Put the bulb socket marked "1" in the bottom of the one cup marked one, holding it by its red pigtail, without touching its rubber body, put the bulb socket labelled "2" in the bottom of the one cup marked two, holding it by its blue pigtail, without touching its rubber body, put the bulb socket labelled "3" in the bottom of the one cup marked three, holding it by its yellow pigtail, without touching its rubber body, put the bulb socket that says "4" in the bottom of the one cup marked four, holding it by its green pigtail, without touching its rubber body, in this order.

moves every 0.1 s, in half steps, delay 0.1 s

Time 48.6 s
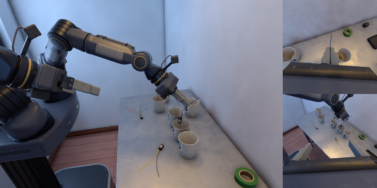C527 R461546352556562556579483441110e368474355 L540584383567569474464500407001e429517418

L494562502
L494558504e511530491
L494546502
L496534502
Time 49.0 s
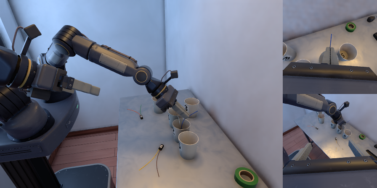C527 R461546352556562556579482441110e368474355 L540598383567569474464500407001e432522417

L498522502
L498514502
hold
hold
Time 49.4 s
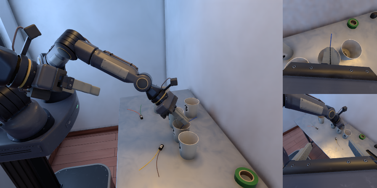C527 R461546352556562556579482441110e368474355 L539604384567569474464500407001e433525416

hold
hold
hold
L498498502500500500521
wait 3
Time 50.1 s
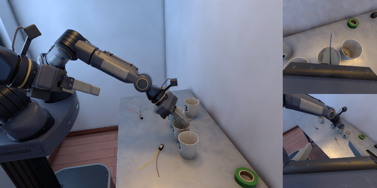C527 R461546352556562556579483441110e368474355 L539604384567569474464500407005e433525416

hold
hold
hold
hold
R500504502498494498460 L494486502
